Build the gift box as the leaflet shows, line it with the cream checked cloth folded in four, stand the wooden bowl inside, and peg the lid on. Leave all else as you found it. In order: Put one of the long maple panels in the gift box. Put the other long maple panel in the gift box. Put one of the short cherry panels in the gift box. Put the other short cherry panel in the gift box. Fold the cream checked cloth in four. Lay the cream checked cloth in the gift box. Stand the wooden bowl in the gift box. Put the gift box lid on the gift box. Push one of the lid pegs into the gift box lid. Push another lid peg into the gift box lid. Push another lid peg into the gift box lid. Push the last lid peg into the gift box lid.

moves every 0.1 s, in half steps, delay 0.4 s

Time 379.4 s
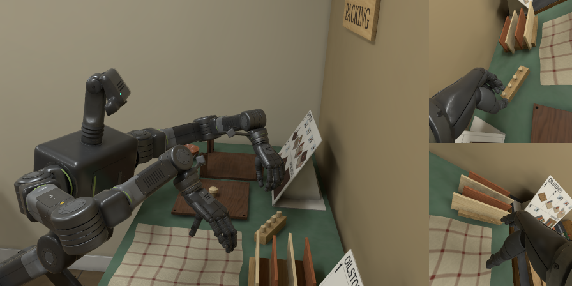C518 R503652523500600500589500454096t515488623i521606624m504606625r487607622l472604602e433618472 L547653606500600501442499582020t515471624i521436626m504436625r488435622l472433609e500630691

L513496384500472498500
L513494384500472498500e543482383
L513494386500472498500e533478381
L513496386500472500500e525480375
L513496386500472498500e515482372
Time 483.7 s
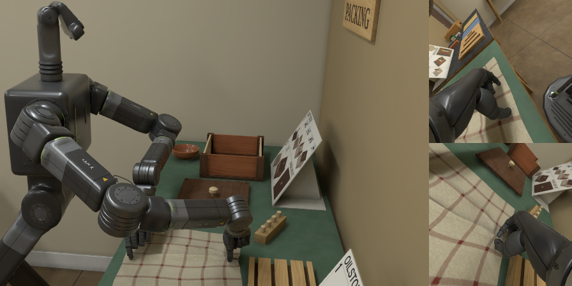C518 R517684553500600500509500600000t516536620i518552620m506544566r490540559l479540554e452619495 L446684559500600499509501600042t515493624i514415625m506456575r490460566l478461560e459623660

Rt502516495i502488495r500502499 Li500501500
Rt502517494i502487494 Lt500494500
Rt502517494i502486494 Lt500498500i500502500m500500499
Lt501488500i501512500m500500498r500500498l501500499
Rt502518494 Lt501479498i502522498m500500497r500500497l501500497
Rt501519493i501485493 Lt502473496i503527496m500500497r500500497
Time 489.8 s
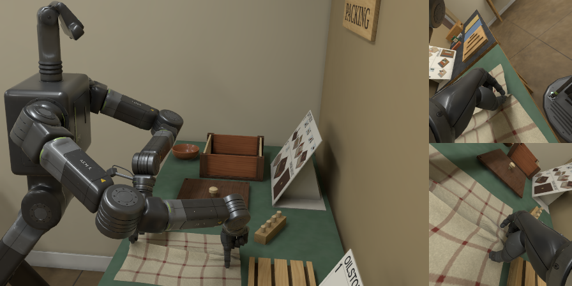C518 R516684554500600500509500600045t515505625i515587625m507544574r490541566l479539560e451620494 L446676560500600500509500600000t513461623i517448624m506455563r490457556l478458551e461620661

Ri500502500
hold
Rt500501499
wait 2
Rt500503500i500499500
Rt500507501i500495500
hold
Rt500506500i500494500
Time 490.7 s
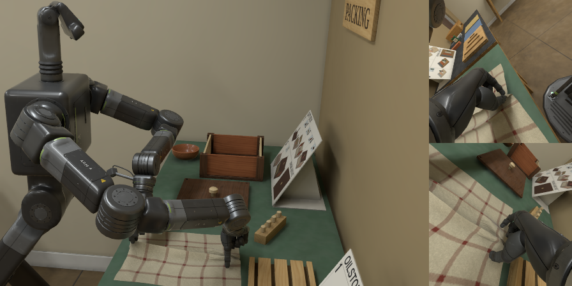C518 R516684554500600500509500600045t515506624i515587625m507544574r490541566l479539560e450620494 L446676560500600500509500600000t513461623i517448624m506455563r490457556l478458551e461620661

Rt500501500
Rt500499500
Rt500499500i500494500
hold
Ri500494500
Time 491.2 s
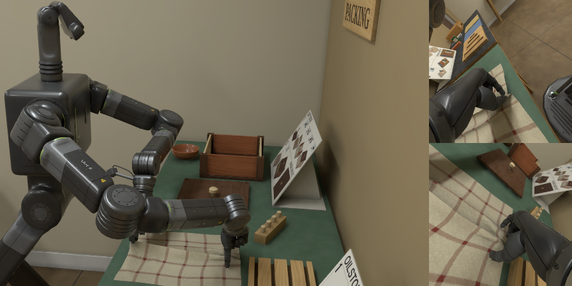C518 R516684554500600500509500600044t515507624i515586625m507544574r490541566l479539560e451620494 L446676560500600500509500600000t513461623i517448624m506455563r490457556l478458551e461620661

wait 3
Rt500503500i500497500
Rt501512500i501487500m500500498r500500499l500500498
Rt501522499i502478498m500500497r500500497l500500497
Rt502527497i503473496m500500497l501500497
Rt502526496i503476495m500500497r500500497l501500497
Rt501526495i501485496m500500497r500500497
Rt502522495i501490498m500500497l500500498
Rt502517495i501492498m500500497r499500497l500500498
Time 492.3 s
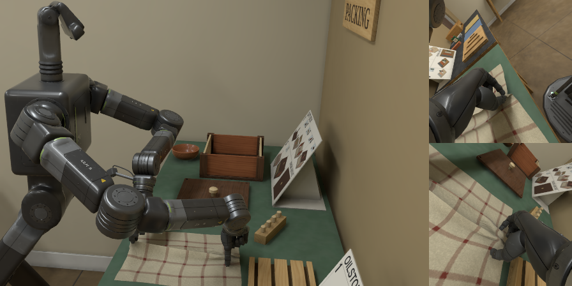C518 R516684553500600500509500600029t515514624i516572624m507544572r490541564l479539558e451620494 L446676560500600500509500600000t513461623i517448624m506455563r490457556l478458551e461620661

Rt501512496i501492498m500500497l500501498
Rt501513496i501491497m500500497r500501497l500501498
Rt501514496m500500497l500501498
R498502502t501515495i501489496m500500497r500501498
Rt501516495i501488496m500501498l500501499
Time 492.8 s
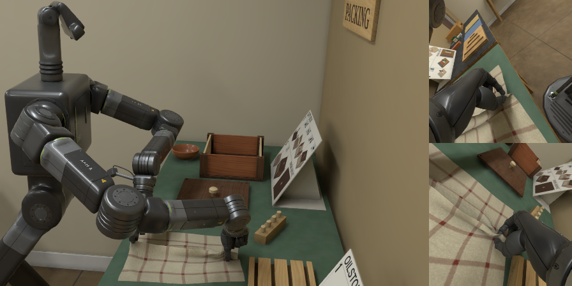C518 R516684553500600499509501600000t516537621i518552620m507544567r490540560l479539554e451620494 L447676560500600500509500600000t513461623i517448624m506455563r490457556l478458551e461620661

Rr499501499l500501499
Rt502518494i503487495
Rt502519493i503485494r500501499
R498506500i501485493r500501499
Rt501519493i499485493
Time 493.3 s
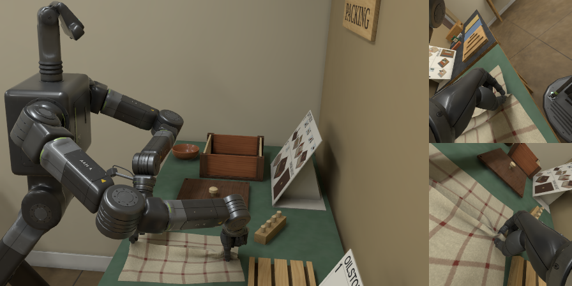C518 R516684554500600499509501600000t516537622i517551622m507545563r490542557l478541552e451620494 L446676560500600500509500600000t513461623i517448624m506455563r490457556l478458551e461620661

Rt502520493i503484493
hold
Rt502520492i502483492
Rt502521492i502482492
hold
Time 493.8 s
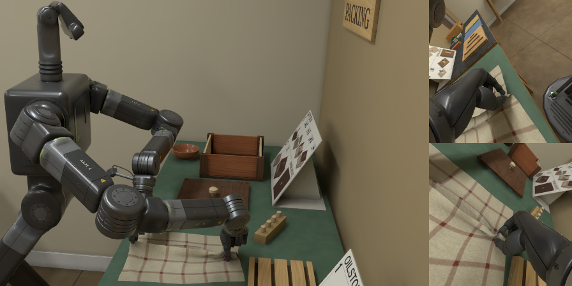C518 R516684554500600499509501600000t515537623i518551623m507545563r490543556l478541551e450620494 L446676560500600500509500600000t513461623i517448624m506455563r490457556l478458551e461620661

R500506500t503519493i503484493 L500498502
R500504500t502518493i502485493
R498502500t502518494i502486494
R500500500t502517494i502487494
R500498500t502516494i501487494
R498496500i499487494
R498486500t503515495i502487495
R498474500
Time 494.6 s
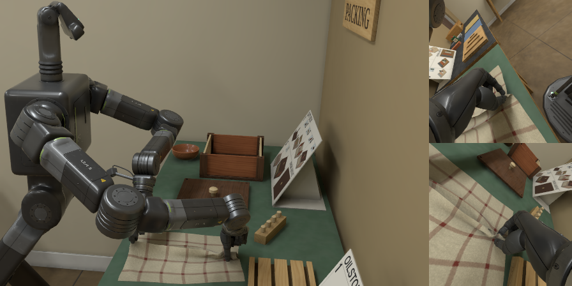C518 R515684554500600499509501600000t515537624i519551624m507545563r490543556l478541551e451620494 L446676560500600500509500600000t513461623i517448624m506455563r490457556l478458551e461620661

R498462500
R498458502
R498468502
R498484502
R498494502
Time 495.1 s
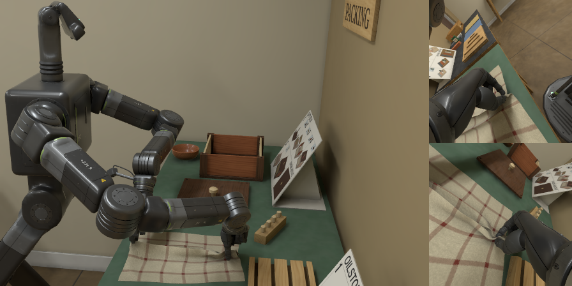C518 R516681553500600499509501600000t513537624i517551624m507545563r490543556l478541551e450618493 L447676560500600500509500600000t513461623i517448624m506455563r490457556l478458551e461620661

hold
hold
R500476500 L498476500
R502452498500502500500 L500452498
R502432496 L500434496
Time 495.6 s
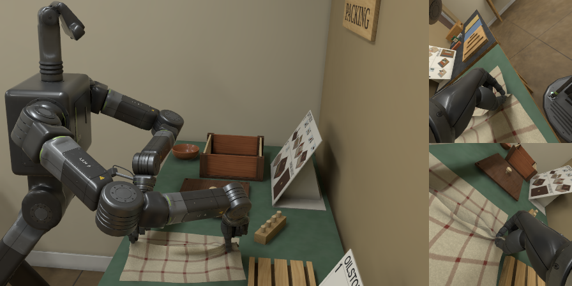C518 R516676553500600499509501600000t513537624i517551624m507545563r490543556l478541551e450617492 L447676560500600500509500600000t513461623i517448624m506455563r490457556l478458551e461620661

R500426492 L500428492
R500416486e502460482 L500418486
R498410480 L498410480
R495406476 L495406476
R495408478 L495408478
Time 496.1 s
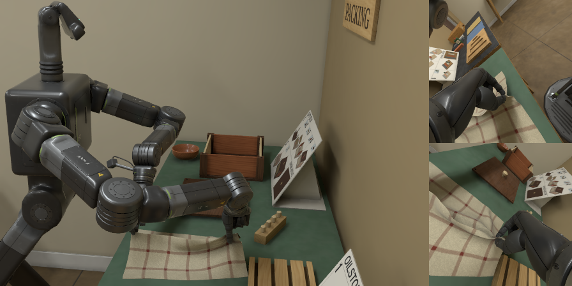C518 R516665552500600499510501600000t513537624i517551624m507545563r490543556l478541551e451612490 L447665559500600500509500600000t513461623i517448624m506455563r490457556l478458551e463614660

R498426494 L498428494
R498452516 L498454516
R501488542 L501488540e499488536
R503514558 L503514558
R504530566 L504530566
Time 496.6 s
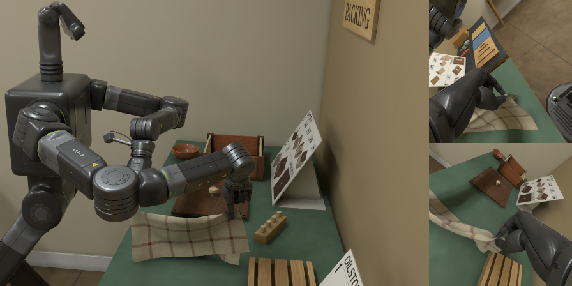C518 R516643547500600500510500599000t513537624i517551624m507545563r490543556l478541551e450603486 L447643554500600500509500600000t513461623i517448624m506455563r490457556l478458551e467602654

R503534564e519514532 L501536564
R501542560e517516532 L501542560
R501550558e517522536 L501552560
R501556558e515528538 L501556558
R503558558e513528540 L503558558
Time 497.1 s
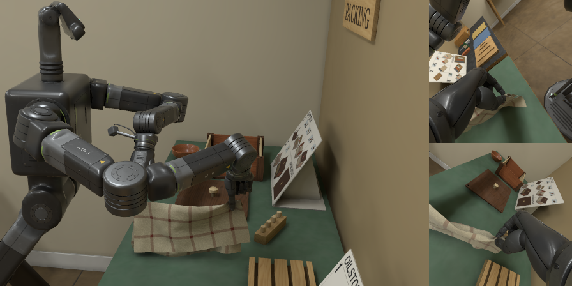C518 R517645559500600499510501600000t513537624i517551624m507545563r490543556l478541551e454604491 L448645565500600500509500600000t513461623i517448624m506455563r490457556l478458551e466602664

R503558558e513528542 L501558556
R503556556e511528544 L501558556
R501558556e511528546 L501560556
R501556556 L503556556
R501558556 L503558556
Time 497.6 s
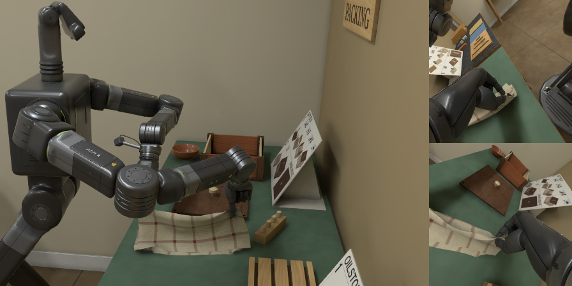C518 R519660574500600499510501600000t513537624i517551624m507545563r490543556l478541551e459611502 L449660581500600500509500600000t513461623i517448624m506455563r490457556l478458551e458610682

R503558554 L503558554
R503550548 L501552548
R501542542 L501544542
R501526524 L499526526
hold
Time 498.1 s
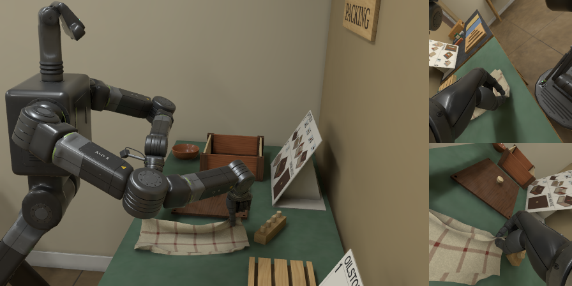C518 R520676588499600499510501600000t513537624i517551624m507545563r490543556l478541551e462618515 L450676595500600500509500600000t513461623i517448624m506455563r490457556l478458551e449616695

R498498500 L498500498
hold
hold
hold
hold
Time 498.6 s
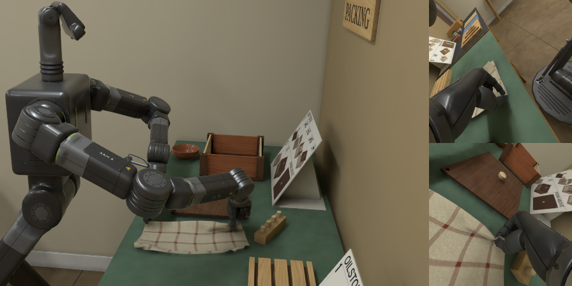C518 R521682594500600499510501600000t513537624i517551624m507545563r490543556l478541551e463621521 L451682601500600500509500600000t513461623i517448624m506455563r490457556l478458551e445617700

L500498498
hold
hold
L498498498
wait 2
Rt503512496i502491496r500500501
Rt502500499i500503500m500499505r500498503l500500503
Rt502487500i499518501m500497507r500498505l501498507
Rt502482501i498521501m500499505r500498508l500499505
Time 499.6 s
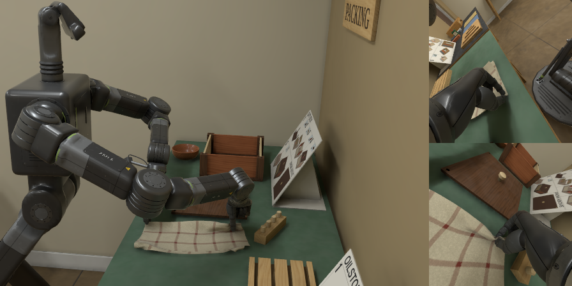C518 R520682594500600499510501600000t513537624i517551624m507545563r490543556l478541551e463621521 L451682600500600500509500600000t513461623i517448624m506455563r490457556l478458551e446617699

Rt500483501i498519501m500500503
Rt500492500i499509500m500500502r500500504l500500502
Rm499500505r500500502
hold
Rl501500501
hold
